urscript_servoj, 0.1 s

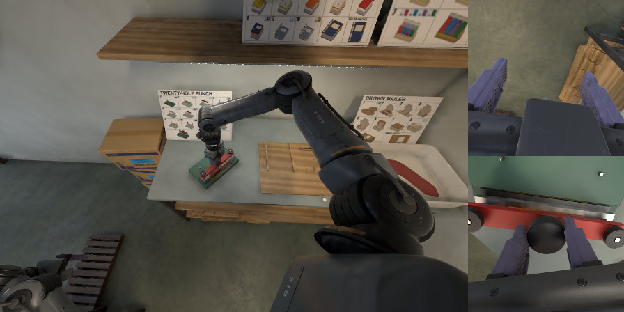R joints 90 49 -114 89 -66 0 -58, 510 -341 124, 1 0 -100, 14 -99 1, 45. L joints 35 6 -4 74 22 -110 14, 605 302 151, 0 0 -100, 58 -82 0, 94. Torso joints 570. Base. Camera 200 -57 809, 31 -44 -85, -82 -57 0
servoj([1.5764, 0.8494, -1.9813, 1.5489, -1.1583, 0.0021, -1.0144]) # right
rq_move(134) # right
servoj([0.6025, 0.1111, -0.0664, 1.2958, 0.3816, -1.9183, 0.2445]) # left
rq_move(0) # left
set_torso([0.570])
set_base([0.000, 0.000, 0.0000])

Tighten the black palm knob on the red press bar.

servoj([1.5258, 0.8631, -1.9027, 1.5503, -1.2012, -0.0258, -0.5130]) # right
rq_move(150) # right
servoj([0.6003, 0.1133, -0.0667, 1.3001, 0.3816, -1.9210, 0.2442]) # left
set_base([0.000, 0.000, 0.0001])
